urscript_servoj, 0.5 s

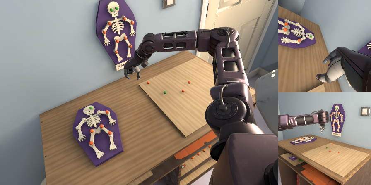R joints 61 106 -63 101 92 -51 7, 380 -517 151, 0 0 -100, 99 -16 0, 22, tips 12 15 105, 12 63 106, 5 36 62, -8 34 55, -18 33 50. Torso joints 605. Base. Camera 219 83 640, 17 -70 -69, -99 -11 -13
servoj([1.0653, 1.8477, -1.0988, 1.7572, 1.6130, -0.8842, 0.1298])
rq_move(185)
set_thumb([0.012, 0.015, 0.105])
set_index([0.012, 0.063, 0.106])
set_middle([0.005, 0.036, 0.062])
set_ring([-0.008, 0.034, 0.055])
set_little([-0.018, 0.033, 0.050])
set_torso([0.605])
set_base([0.000, 0.000, 0.0000])

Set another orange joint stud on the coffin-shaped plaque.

servoj([1.2659, 2.1929, -1.4284, 1.7062, 2.0426, -0.8566, -0.5240])
set_base([0.000, 0.000, -0.0002])
